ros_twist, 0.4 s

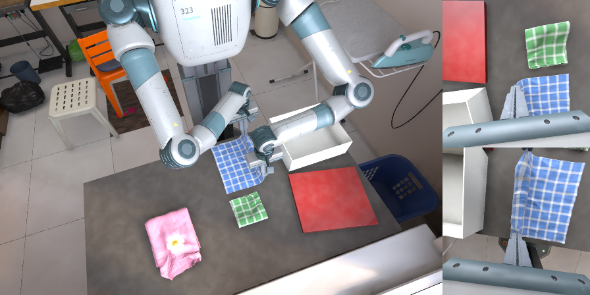R 206 92 72, 0 8 -100, 3 -100 -8, 2. L 428 107 71, 0 8 -100, 3 -100 -8, 2. Base. Camera 865 -131 1048, -53 9 -85, 27 96 -7

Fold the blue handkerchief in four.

right_twist: {linear: {x: 0.001, y: -0.060, z: 0.027}, angular: {x: 0.18, y: 0.00, z: 0.00}}
right_gripper: {position: 0.000}
left_twist: {linear: {x: 0.002, y: -0.058, z: 0.028}, angular: {x: 0.17, y: 0.01, z: 0.00}}
left_gripper: {position: 0.000}
cmd_vel: {linear: {x: 0.000, y: 0.000}, angular: {z: 0.000}}
